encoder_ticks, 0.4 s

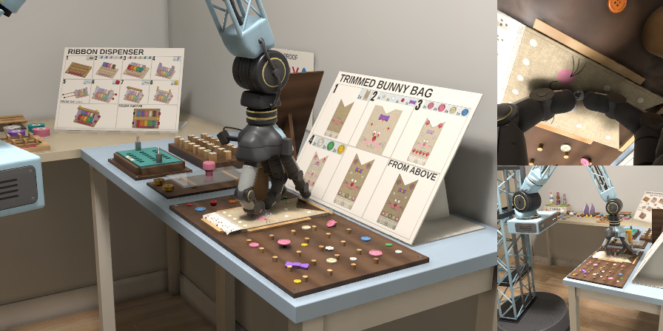R joints 15 36 5 118 -6 24 -19, 631 -105 15, 4 0 -100, 97 23 4, 8, tips 0 -17 158, 30 114 165, 0 14 160, -30 115 165. Torso joints 476. Base. Camera -202 -1001 426, 64 72 -26, 75 -66 0
2221,2457,2110,3390,1979,2323,1836,8,0,-17,158,30,114,165,0,14,160,-30,115,165,476,0,0,2048

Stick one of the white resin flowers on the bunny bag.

2226,2457,2120,3377,1985,2317,1832,15,0,-20,158,30,123,158,0,18,160,-30,123,159,476,0,0,2048
